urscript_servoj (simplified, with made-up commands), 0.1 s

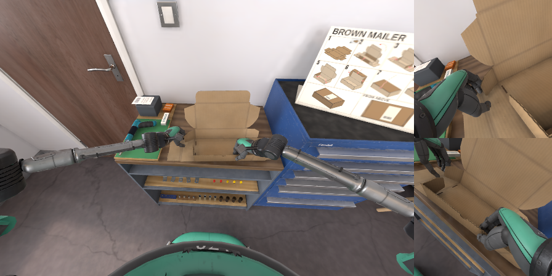R joints 39 51 -63 109 38 -49 48, 460 -110 818, -8 20 -98, 96 26 -2, 0, tips 16 39 123, 21 52 125, 4 50 124, -12 47 121, -28 50 109. L joints 61 52 -91 97 13 -31 93, 545 149 810, 18 -33 -93, -98 -2 -18, 28, tips 15 -25 124, 21 -69 126, 4 -68 125, -13 -69 121, -27 -70 109. Torso joints 299. Base. Head 3 45. Camera 110 5 1351, 65 4 -76, 5 -100 0
right: servoj([0.6893, 0.8866, -1.0917, 1.9017, 0.6613, -0.8570, 0.8325])
right: rq_move(255)
right: set_thumb([0.016, 0.039, 0.123])
right: set_index([0.021, 0.052, 0.125])
right: set_middle([0.004, 0.050, 0.124])
right: set_ring([-0.012, 0.047, 0.121])
right: set_little([-0.028, 0.050, 0.109])
left: servoj([1.0600, 0.9160, -1.5797, 1.6967, 0.2343, -0.5355, 1.6291])
left: rq_move(180)
left: set_thumb([0.015, -0.025, 0.124])
left: set_index([0.021, -0.069, 0.126])
left: set_middle([0.004, -0.068, 0.125])
left: set_ring([-0.013, -0.069, 0.121])
left: set_little([-0.027, -0.070, 0.109])
set_torso([0.299])
set_base([0.000, 0.000, 0.0000])
set_head([0.0547, 0.7915])

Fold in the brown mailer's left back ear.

right: servoj([0.6840, 0.8801, -1.0996, 1.8862, 0.6611, -0.8517, 0.8268])
right: set_thumb([0.016, 0.070, 0.107])
right: set_index([0.018, 0.028, 0.112])
right: set_middle([0.004, 0.047, 0.122])
right: set_ring([-0.011, 0.044, 0.119])
right: set_little([-0.028, 0.051, 0.109])
left: servoj([1.1344, 0.8814, -1.6428, 1.7722, 0.3004, -0.6884, 1.6120])
left: rq_move(182)
left: set_thumb([0.016, -0.025, 0.125])
left: set_index([0.021, -0.068, 0.126])
left: set_middle([0.004, -0.067, 0.126])
set_base([0.000, 0.000, 0.0001])
